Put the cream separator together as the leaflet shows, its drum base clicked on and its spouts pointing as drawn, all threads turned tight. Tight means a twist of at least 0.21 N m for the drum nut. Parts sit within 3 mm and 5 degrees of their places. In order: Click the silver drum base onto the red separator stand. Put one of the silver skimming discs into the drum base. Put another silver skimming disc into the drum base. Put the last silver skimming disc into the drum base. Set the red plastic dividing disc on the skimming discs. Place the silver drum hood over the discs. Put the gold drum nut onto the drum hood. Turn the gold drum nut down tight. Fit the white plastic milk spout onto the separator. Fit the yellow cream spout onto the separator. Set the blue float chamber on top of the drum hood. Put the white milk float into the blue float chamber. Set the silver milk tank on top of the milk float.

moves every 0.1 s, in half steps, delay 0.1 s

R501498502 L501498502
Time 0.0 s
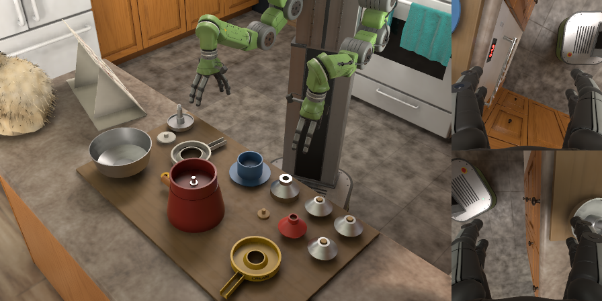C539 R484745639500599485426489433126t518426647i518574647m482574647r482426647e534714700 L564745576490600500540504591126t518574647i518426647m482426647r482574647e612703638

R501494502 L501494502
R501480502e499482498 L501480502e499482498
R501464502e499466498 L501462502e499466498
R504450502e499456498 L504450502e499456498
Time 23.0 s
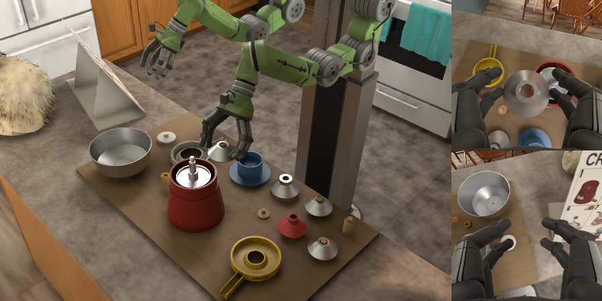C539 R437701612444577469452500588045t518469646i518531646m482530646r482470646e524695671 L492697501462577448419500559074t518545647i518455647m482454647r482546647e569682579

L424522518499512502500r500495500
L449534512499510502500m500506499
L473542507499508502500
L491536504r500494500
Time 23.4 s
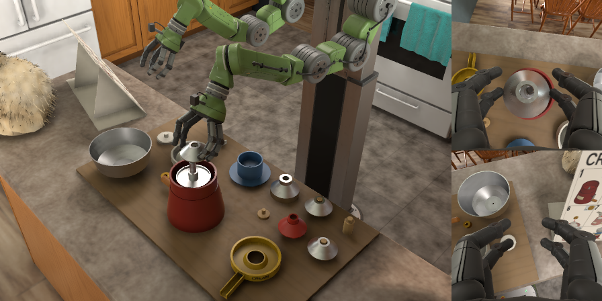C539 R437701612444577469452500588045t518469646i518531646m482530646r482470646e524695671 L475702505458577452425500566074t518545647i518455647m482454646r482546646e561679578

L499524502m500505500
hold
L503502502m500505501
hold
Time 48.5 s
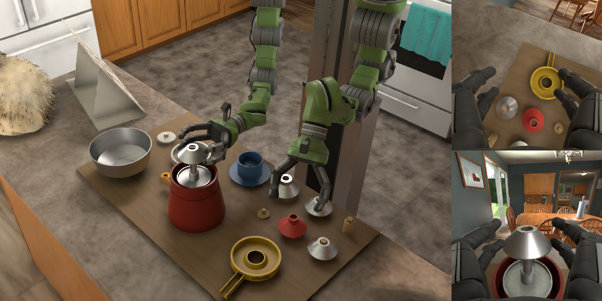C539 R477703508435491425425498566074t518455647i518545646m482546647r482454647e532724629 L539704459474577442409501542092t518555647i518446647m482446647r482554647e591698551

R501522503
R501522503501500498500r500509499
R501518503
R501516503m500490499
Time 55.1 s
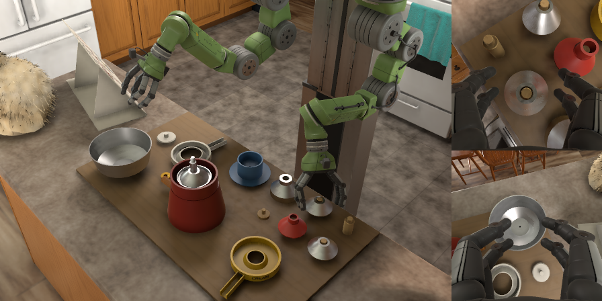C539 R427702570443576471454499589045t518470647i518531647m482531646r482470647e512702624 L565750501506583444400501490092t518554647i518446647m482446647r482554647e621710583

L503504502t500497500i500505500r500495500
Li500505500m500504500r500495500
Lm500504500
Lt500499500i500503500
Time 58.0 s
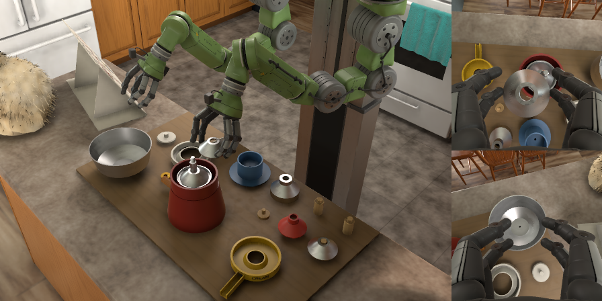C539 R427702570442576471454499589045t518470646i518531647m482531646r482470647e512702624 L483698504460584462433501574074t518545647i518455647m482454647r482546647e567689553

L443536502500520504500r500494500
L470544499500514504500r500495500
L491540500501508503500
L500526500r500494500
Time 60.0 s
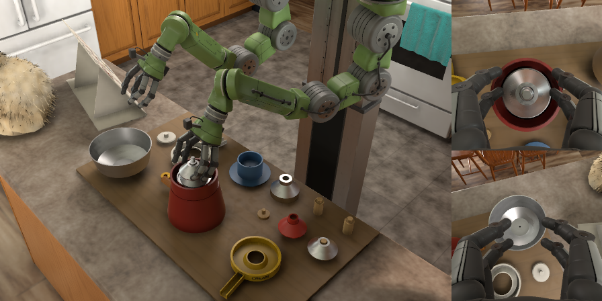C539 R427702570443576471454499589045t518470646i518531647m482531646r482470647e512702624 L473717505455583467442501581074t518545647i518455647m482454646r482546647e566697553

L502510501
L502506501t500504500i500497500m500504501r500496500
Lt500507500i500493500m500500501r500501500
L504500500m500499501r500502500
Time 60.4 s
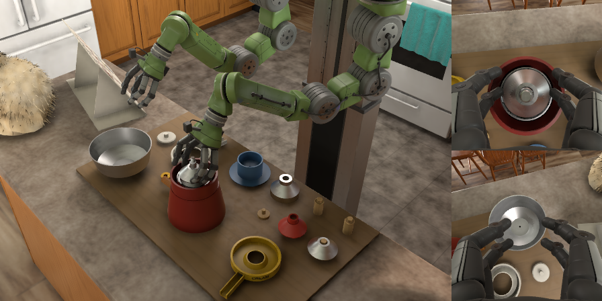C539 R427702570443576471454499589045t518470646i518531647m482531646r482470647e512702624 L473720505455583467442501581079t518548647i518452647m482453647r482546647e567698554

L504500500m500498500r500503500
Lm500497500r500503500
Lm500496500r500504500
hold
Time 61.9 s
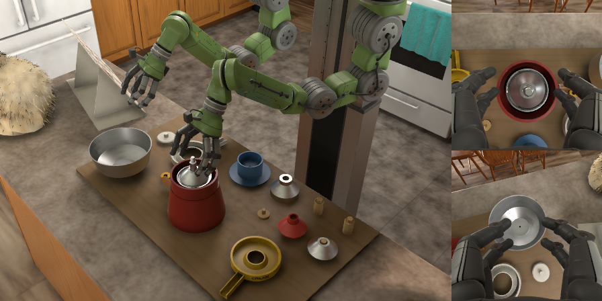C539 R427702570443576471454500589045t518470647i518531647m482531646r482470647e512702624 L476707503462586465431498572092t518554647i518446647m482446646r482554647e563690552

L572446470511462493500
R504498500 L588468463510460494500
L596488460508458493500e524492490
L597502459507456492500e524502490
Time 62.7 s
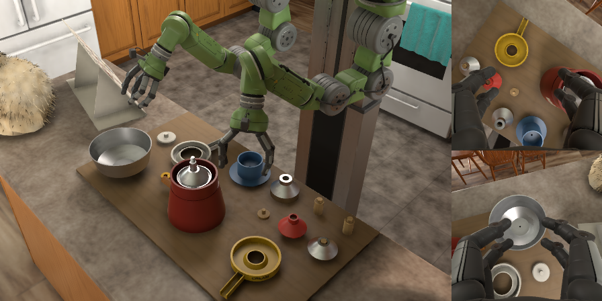C539 R428702570443576471454500589045t518470646i518531647m482531646r482470647e512703624 L512702488490591461402499521093t518554647i518446647m482446646r482554647e571688548

L591540462498458495500
L591542462496456495500
L588546463494456494500
L583548462492458493500
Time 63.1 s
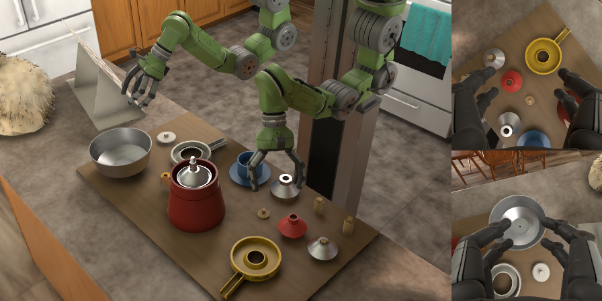C539 R428702570443576470454500589045t518470646i518531647m482531646r482470647e512703624 L534713478508590458401502485093t518554647i518446647m482446646r482554647e579694549

L580552465491458495500
L579556467489458496500
L574560466487460495500
L566560469486464497500
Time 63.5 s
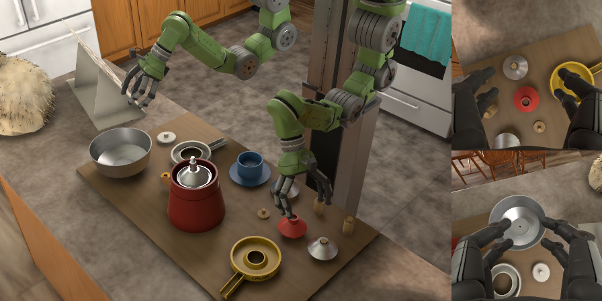C539 R428702570443576471454499589045t518470647i518531647m482531646r482470647e512703624 L552725470525587457411503455093t518554647i518446647m482446646r482554647e584702549

L553556475488470498500
L539550483489476499500
L525540489494486499500
L513528494
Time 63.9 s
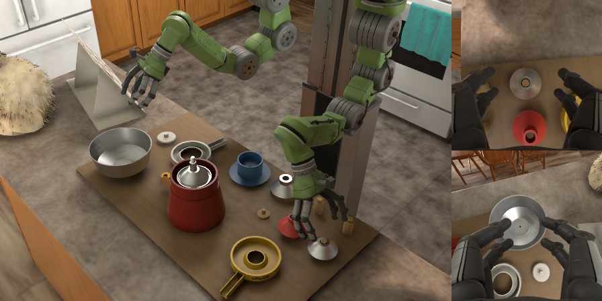C539 R428702570442576471454499589045t518470646i518531647m482531646r482470647e512703624 L561736465534583456421500439093t518554647i518446647m482446646r482554647e586709550

L505514498
hold
hold
hold
Re505488503 L504514498e502494501
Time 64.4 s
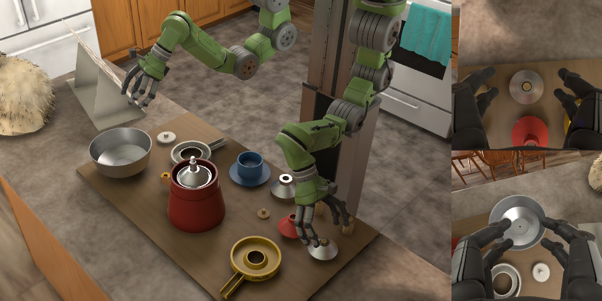C539 R428702570442576471454499589045t518470647i518531647m482531646r482470647e512703624 L562738465534583456421500439093t518554647i518446647m482446646r482554647e587710550

Re505486503 L506530494e503502502
L507538492
L507542492
L505534496
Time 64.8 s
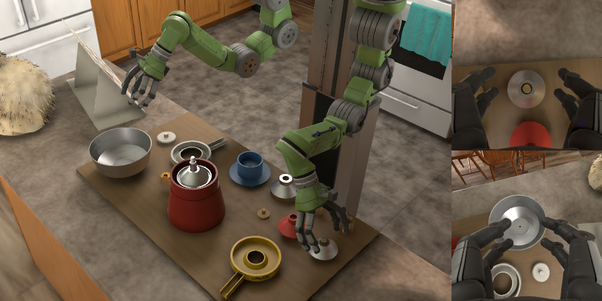C539 R428702570443576471454499589045t518470646i518531647m482531646r482470647e513701625 L562745463534583456421500439093t518554647i518446647m482446646r482554647e588711550

L503528499t500495500i500503500m500503500r500497500
L502518501t500493500i500505500m500506500r500495500
L502510501t500494500
L502502501t500498500i500505500m500506500r500495500
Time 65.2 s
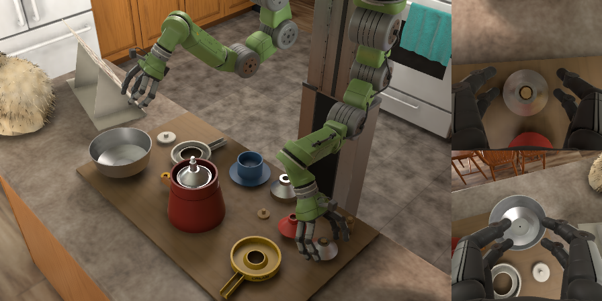C539 R428702570442576471454499589045t518470646i518531647m482531646r482470647e513701625 L563750463534583456421500439087t518551647i518448647m482448646r482552647e588713550

Li500505500m500504500r500495500
hold
Lt500498500i500503500r500497500
Lt500497500r500499500
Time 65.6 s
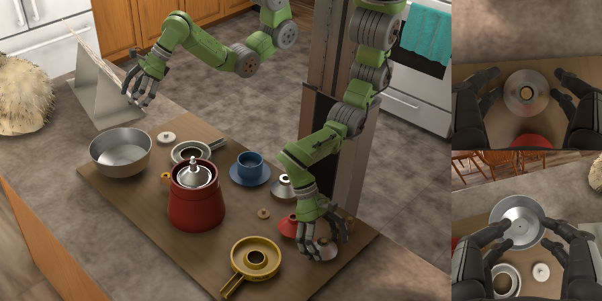C539 R428702570442576471454499589045t518470646i518531647m482531646r482470647e513701625 L563751463534583456421500439078t518548647i518454647m482453646r482547647e588713551

Lt500499500i500504500m500505500r500495500
Lt500499500i500505500m500507500r500494500
L501488503t500498500i500506500m500508500r500493500
L501476503
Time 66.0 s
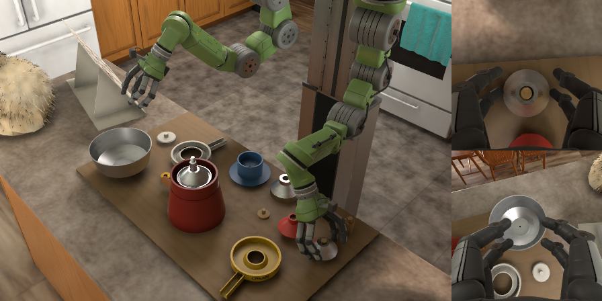C539 R428702570442576471454499589045t518470646i518531647m482531646r482470647e513701625 L563750463534583456421500439072t518546647i518458647m482455646r482546647e588713550

L501460503498502499500t500499500i500497500m500501500r500499500
L498446503500506500500i500495500m500500501
L482432511500520500500m500500501
L466426520500532500500m500501500r500498500
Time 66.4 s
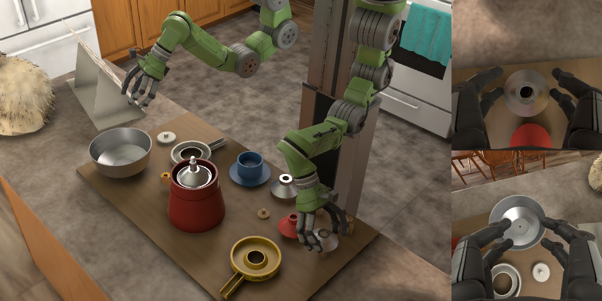C539 R428702570442576471454499589045t518470646i518531647m482531646r482470647e513701625 L561739464530583453416500445073t518545647i518456647m482454647r482546647e588709551

L449426529500536500500
L436430535500538500500
L431436537500540500500
L428442537500542500500
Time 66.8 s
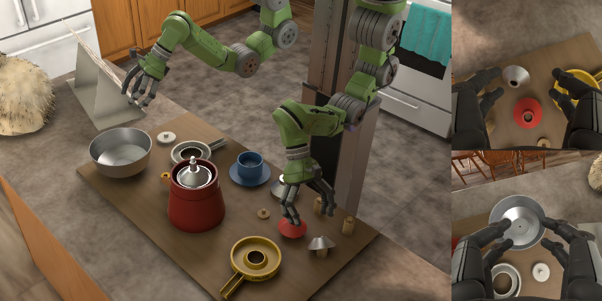C539 R428702570442576471454499589045t518470647i518531647m482531646r482470647e513701625 L549725469518583447405500468074t518545647i518455647m482455647r482545647e587706553

L425446538500542500500
L423448539502540501500
L423452539502540501500
L422454541500540500500
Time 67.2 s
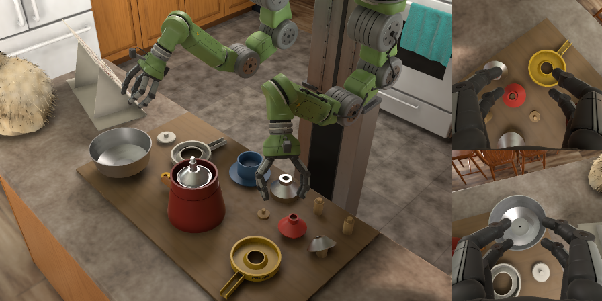C539 R428702570442576471454499589045t518470647i518531647m482531646r482470647e513701625 L529712479499583444400500503074t518545647i518455647m482455647r482545647e582700554

L422456541499540502500
L419458541501542503500
L419462541502542501500
L417464540500540500500
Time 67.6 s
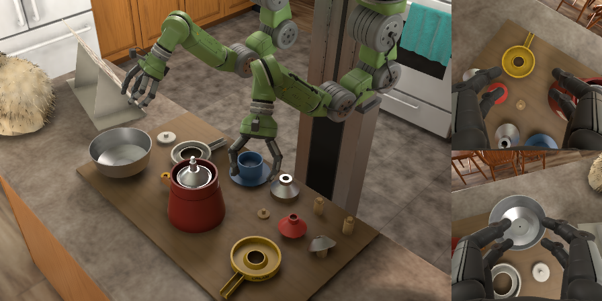C539 R428702570442576471454499589045t518470646i518531647m482531646r482470647e513701625 L513704486484583447405500530074t518545647i518455647m482455647r482545647e578697553

L417468540499540502500
L415474541501542503500
L414482543501542503500
L414492543501540503500
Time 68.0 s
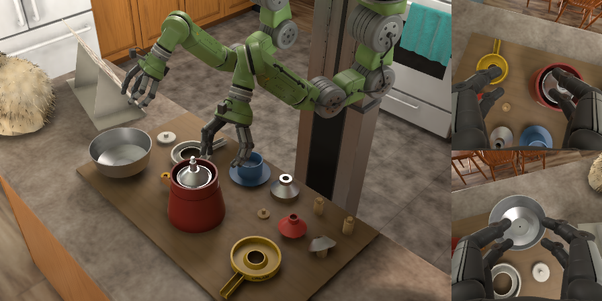C539 R428702570442576471454499589045t518470646i518531647m482531646r482470647e513701625 L493698496468583454418501558074t518545647i518455647m482455647r482545647e570692552

L420506540502538501500
L431522532500536500500
L453536522501528503500
L477544512501518503500
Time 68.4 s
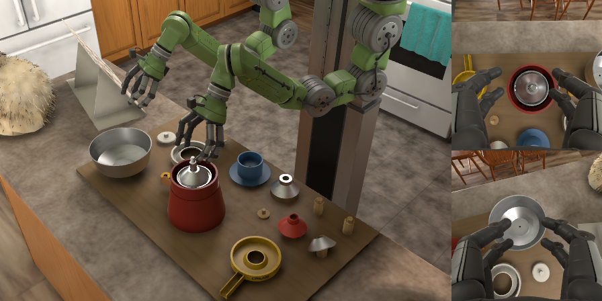C539 R427702570443576471454499589045t518470646i518531647m482531646r482470647e513701625 L475702504457583466439501579074t518545647i518455647m482455647r482545647e562692551

L493536505501510503500
L502524501
L504512500
hold
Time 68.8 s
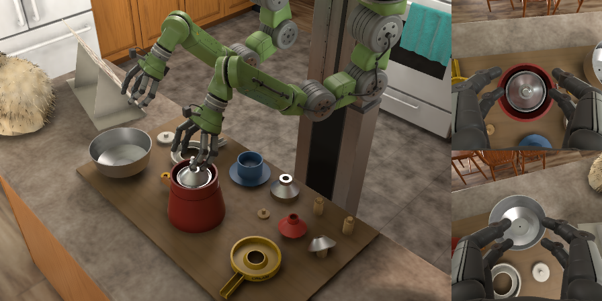C539 R428702570442576471454499589045t518470646i518531647m482531646r482470647e513701625 L473708505454583468442500582074t518545647i518455647m482455647r482545647e563695552

L502500501
hold
L503496499
L503484499500498500500
L507470499500496500500t500503500i500497500m500497500r500503500
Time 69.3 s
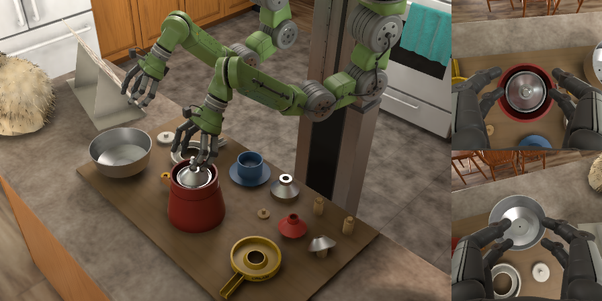C539 R427702570443576471454499589045t518470647i518531647m482531646r482470647e513701625 L473707505455583468442500581074t518545647i518455647m482455647r482545647e563694551

L521460496499488497500t500509500i500491500m500491500r500509500
L541462489501476494500t500510500i500490500m500489500r500511500
L566476480502466492500i500492500
L587494471499462493500
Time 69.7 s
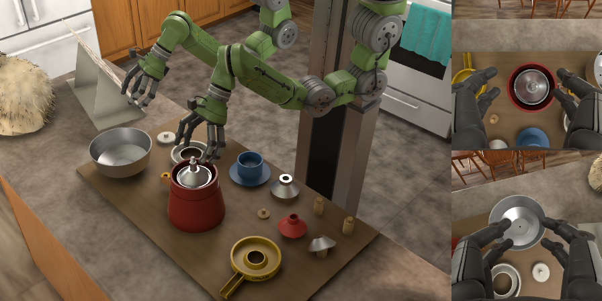C539 R427702570443576471454500589045t518470646i518531647m482531646r482470647e513701625 L482700502463585462429501571092t518555647i518446647m482445647r482555647e564690552

L597510467498458492500
L597520467497456494500
L595526466494456494500
L595534466494458494500
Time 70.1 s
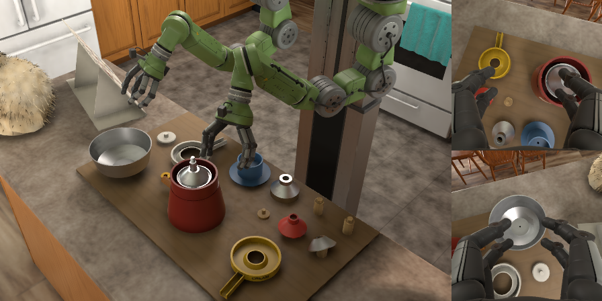C539 R428702570443576470454500589045t518470646i518531647m482531646r482470647e513701625 L503704495480585450411506545095t518555647i518445647m482444647r482556647e573694554

L592536467491458495500
L592540467488458498500
L592544467485458498500
L590544466484458500500
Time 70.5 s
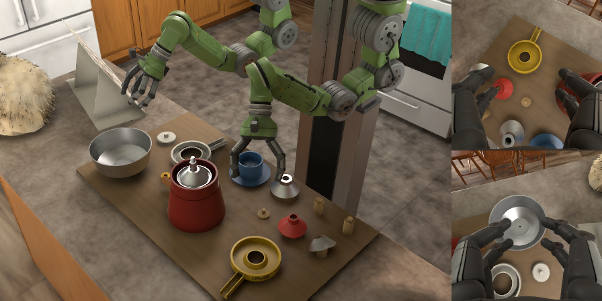C539 R427702570443576470454500589045t518470647i518531647m482531646r482470647e513701625 L520711488496581442402509519095t518555647i518444647m482444647r482556647e580698556

L588548467484460500500
L586550466481460501500
L584552465478462502500
L580556465477464503500
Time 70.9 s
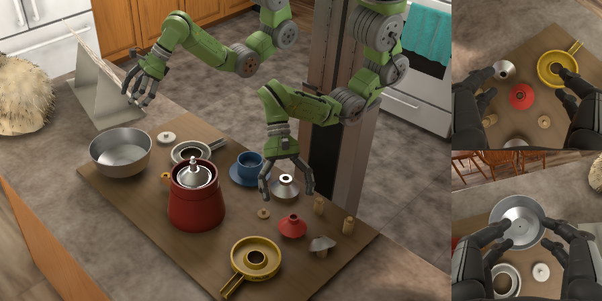C539 R428702570443576471454499589045t518470646i518531647m482531646r482470647e513701625 L542723479516572432401507485095t518555647i518444647m482444647r482556647e591708561

L574558466476466505500
L566556469476470505500
L552550474479476504500
L538546478482482504500
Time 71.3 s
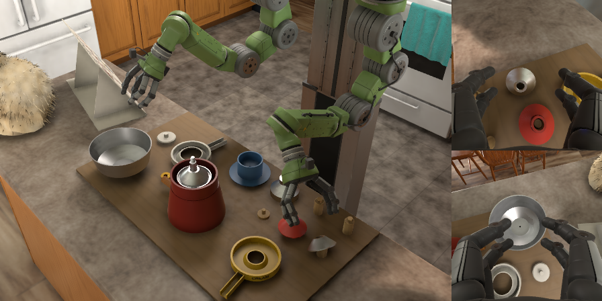C539 R428702570443576471454499589045t518470646i518531647m482531646r482470647e513701625 L556734472529561426407499462095t518555647i518444647m482444647r482556647e597715564

L523534483490490501500
L513524489497496501500
hold
L502502501
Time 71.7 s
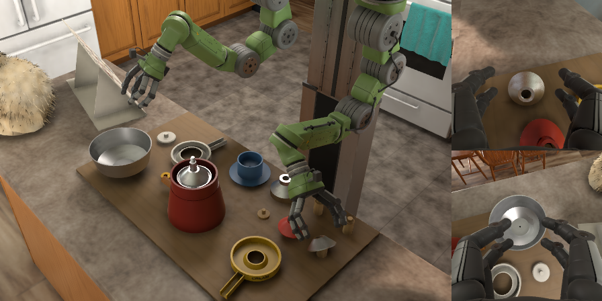C539 R428702570443576471454499589045t518470646i518531647m482531646r482470647e513701625 L560740469533558425409497458095t518555647i518444647m482444647r482556647e597717565

hold
hold
L503510499
L503522495
L503530490
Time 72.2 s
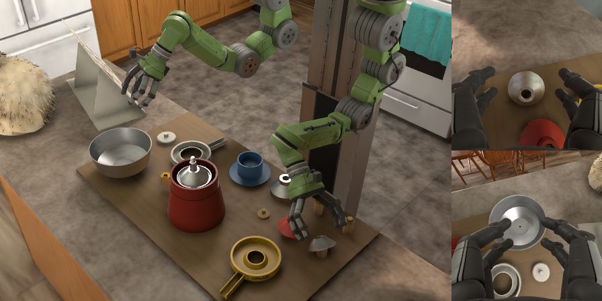C539 R428702570442576471454499589045t518470646i518531647m482531646r482470647e513701625 L560742469533558425409497458095t518555647i518444647m482444647r482556647e598718565

L504532489
L507526488
L507518488
L507510492
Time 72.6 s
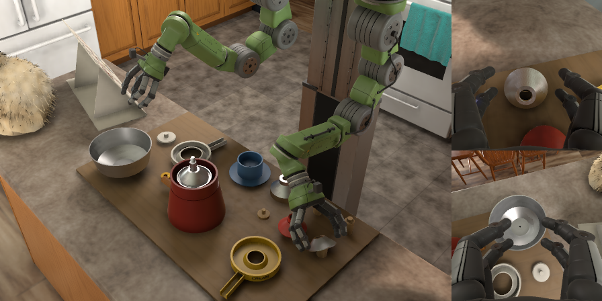C539 R428702570443576471454499589045t518470646i518531647m482531646r482470647e513701625 L560748466533558425409497458095t518555647i518444647m482444647r482556647e597719564

L505504496
hold
hold
hold
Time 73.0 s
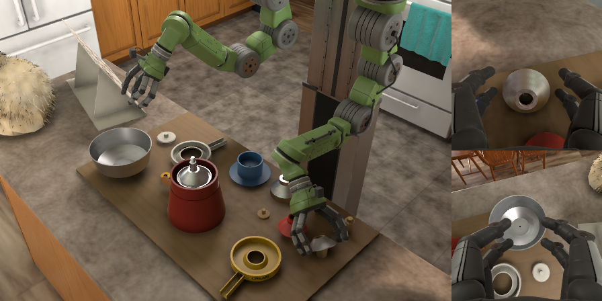C539 R428702570442576471454499589045t518470647i518531647m482531646r482470647e513701625 L561749465533558425409497458095t518555647i518444647m482444647r482556647e597719564

L501500498500502500500
Lt500495500i500502500m500502500r500497500
Lt500492500i500508500m500508500r500492500
Lt500494500i500510500m500511500r500490500
Lt500498500i500505500m500505500r500495500
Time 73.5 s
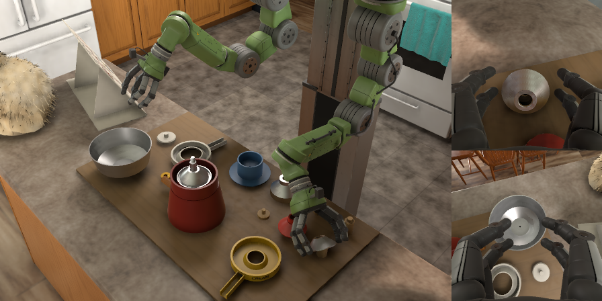C539 R428702570442576471454499589045t518470647i518531647m482531646r482470647e513701625 L561750464532558425409497459085t518550647i518448647m482448647r482552647e597719564

Li500504500m500505500r500495500
hold
Lt500499500
Lt500496500m500499500r500499500
Lt500499500i500503500m500503500r500497500
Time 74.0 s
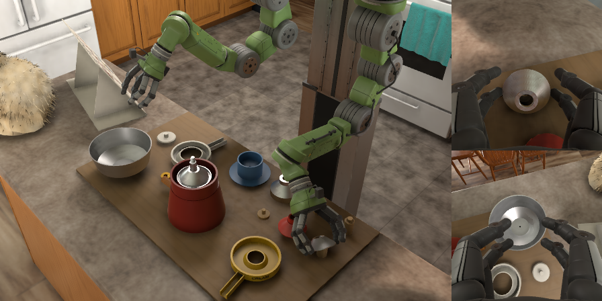C539 R428702570442576471454499589045t518470646i518531647m482531646r482470647e513701625 L561750464532558425409497459079t518549647i518454647m482453647r482547647e597719564

Lt500498500i500506500m500506500r500494500
Li500505500
Lt500498500i500505500m500507500r500493500
hold
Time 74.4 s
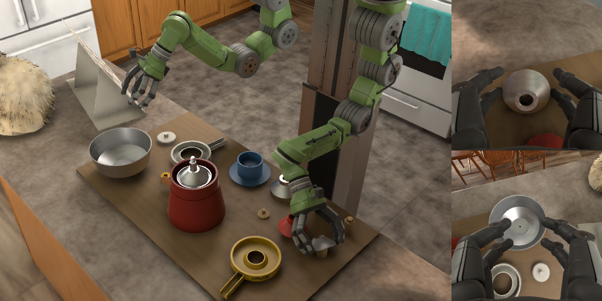C539 R428702570442576471454499589045t518470646i518531647m482531646r482470647e513701625 L561750464532558425409497459072t518546647i518459647m482454647r482546647e597719564

Li500496500m500501500r500499500
hold
Lm500502500
hold
Lm500503500r500498500
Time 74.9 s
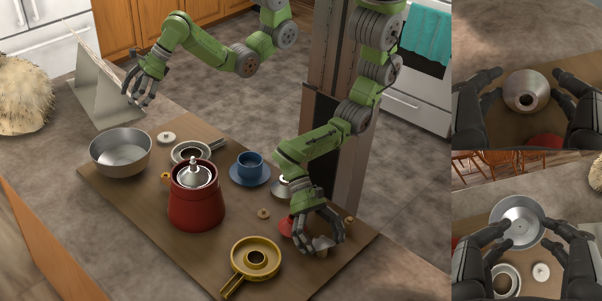C539 R428702570442576471454499589045t518470646i518531647m482531646r482470647e513701625 L561750464532558425409497459074t518545647i518456647m482453647r482547647e597719564

hold
L502498501m500504500r500497500
L502494501
L502488501
L501480503m500504500
L501474503r500496500
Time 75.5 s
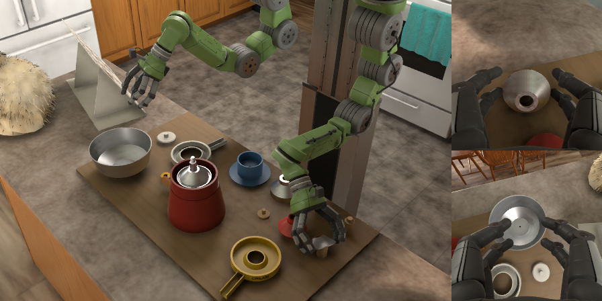C539 R428702570442576471454499589045t518470646i518531647m482531646r482470647e513701625 L561748464532558425409497459074t518545647i518455647m482454647r482547647e597719564

L501468503m500505500
L502462501
L502458501
L502462504r500495500
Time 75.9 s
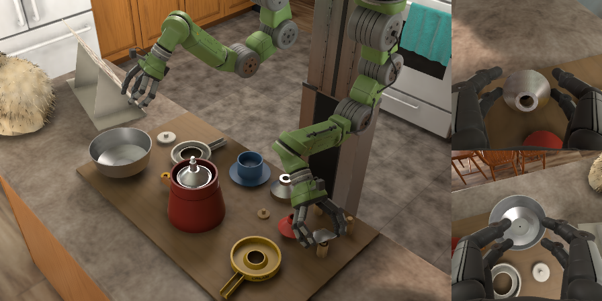C539 R428702570442576471454499589045t518470646i518531647m482531646r482470647e513701625 L561742464532558425409497459074t518545647i518455647m482454647r482547647e597718564

L501468503
L501474503
L502484501m500505500
Lr500494500
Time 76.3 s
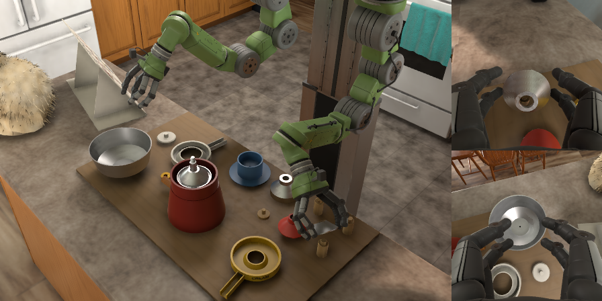C539 R428702570442576471454499589045t518470646i518531647m482531646r482470647e513701625 L561735465532558425409497459074t518545647i518455647m482454647r482546647e596716563

Lm500506500
hold
L501496503
L496488502502502501500r500494500
L491480504504504500500
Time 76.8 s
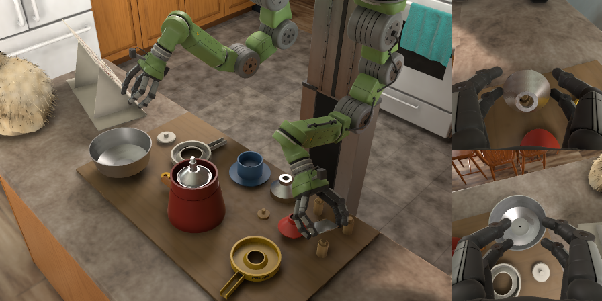C539 R428702570442576471454499589045t518470646i518531647m482531646r482470647e513701625 L561734465532558425409497459074t518545647i518455647m482454647r482546647e596716563

L480470511509508500500
L467462518513510501500r500493500
L452456523515512502500m500507499
L441452526518514501500
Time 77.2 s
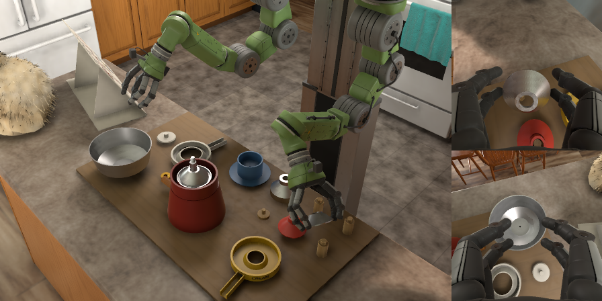C539 R428702570442576471454499589045t518470646i518531647m482531646r482470647e513701625 L556728467528563427407499464074t518545647i518455647m482454647r482546647e593713561

L438454529519516499500
L437456531518516501500
L437458531520516502500m500507500
L435460530520516502500r500492500
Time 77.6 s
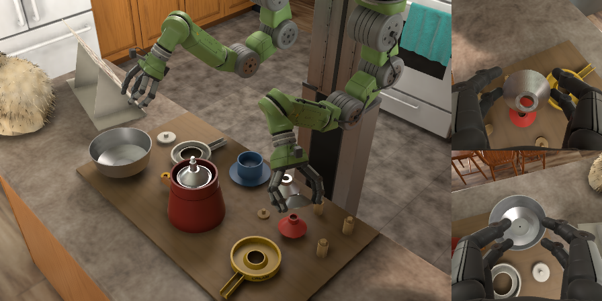C539 R428702570442576471454499589045t518470646i518531647m482531646r482470647e513701625 L542719473520572433403503475074t518545647i518455647m482454646r482546647e586706556

L435462530520516502500
L432464530520516502500
L432464530518516501500
L432466530518516501500
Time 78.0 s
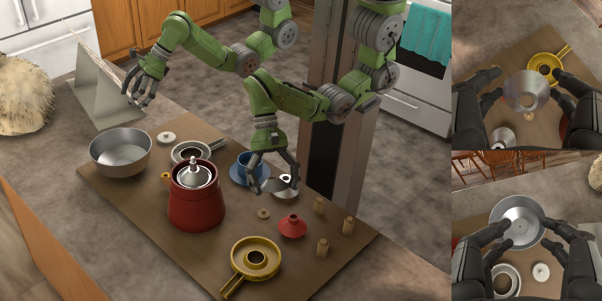C539 R428702570442576471454499589045t518470647i518531647m482531646r482470647e513701625 L527711480512581443401505487074t518545647i518455647m482454646r482546647e576697552

L432468530520516502500m500508501
L431470532520516502500
L431472532520516502500
L431476532520516502500
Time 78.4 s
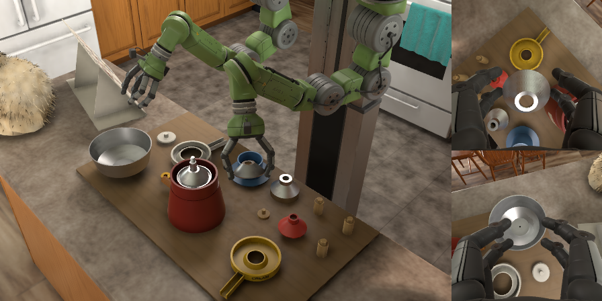C539 R428702570442576471454499589045t518470647i518531647m482531646r482470647e513701625 L511704487506589454400506500074t518545647i518455647m482454647r482546647e566686548

L429478531518516501500
Re498502499 L427482532517516503500e454450488
L428488533519516504500m500509499r500492499
L429496531519516504500
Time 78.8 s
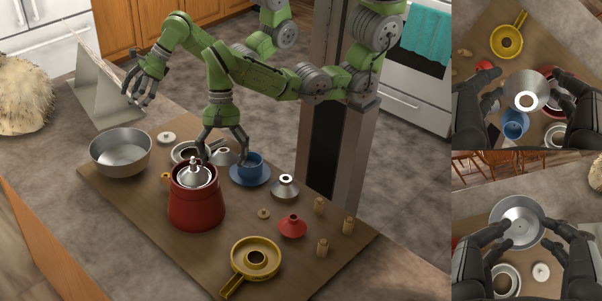C539 R428701570442576471454499589045t518470646i518531647m482531646r482470647e513701625 L494700494501594467401505512074t518545647i518455647m482454647r482546647e556675546

L432514530520516502500r500491499
L436528528517514503500
L457538519514512503500
L478542510510510503500
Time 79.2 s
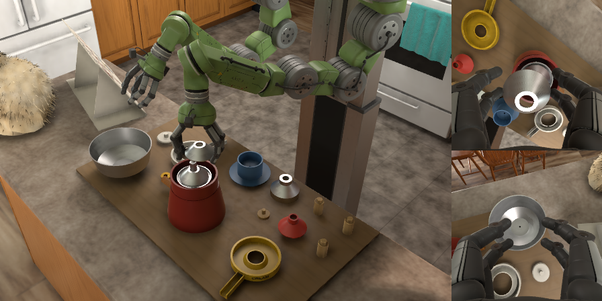C539 R427702570442576471454499589045t518470646i518531647m482531646r482470647e513701625 L477703501497598482403502525074t518545647i518455647m482454647r482546646e544671542

L494536503505504503500r500491500
L502522501
L504510500m500509499
hold
